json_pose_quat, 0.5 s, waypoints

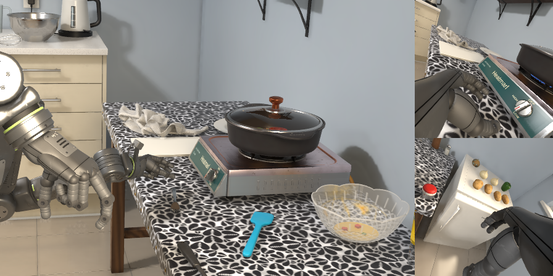R 523 -249 321, 0 0 -100, 98 20 0, 66, tips 13 0 104, 20 79 105, 5 79 106, -8 34 55, -18 33 50. L 269 597 71, 78 50 -39, 53 -85 -3, 44, tips 12 -11 104, 20 -67 105, 5 -68 105, -8 -34 55, -18 -33 50. Base. Camera 980 -938 682, -35 89 -29, 92 38 5
{"right": {"position": [0.523, -0.249, 0.321], "rotation": [0.000, 0.631, 0.776, 0.001], "gripper": 0.066, "thumb": [0.013, 0.000, 0.104], "index": [0.020, 0.079, 0.105], "middle": [0.005, 0.079, 0.106], "ring": [-0.008, 0.034, 0.055], "little": [-0.018, 0.033, 0.050]}, "left": {"position": [0.269, 0.597, 0.071], "rotation": [0.164, -0.804, -0.220, -0.528], "gripper": 0.044, "thumb": [0.012, -0.011, 0.104], "index": [0.020, -0.067, 0.105], "middle": [0.005, -0.068, 0.105], "ring": [-0.008, -0.034, 0.055], "little": [-0.018, -0.033, 0.050]}, "base": [0.000, 0.000, 0.000]}

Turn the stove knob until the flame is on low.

{"done": true}
